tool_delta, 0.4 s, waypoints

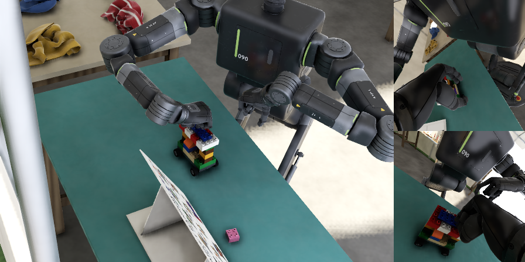R 101 1178 1257, 20 96 22, 81 -28 51, 0, tips 21 44 80, 18 46 124, 6 44 74, -10 40 66, -22 39 60. L 269 1138 1270, 0 100 0, 57 0 -82, 44, tips 15 -17 124, 23 -76 126, 7 -77 125, -10 -40 66, -21 -40 59. Base. Camera 1341, 6 69 72, 100 -8 0

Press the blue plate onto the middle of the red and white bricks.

R499491520500500500500t500500500i500502501m500500500r500500501l500500500 L500500500t500500500m500500500r500500500l500500500 B500500500
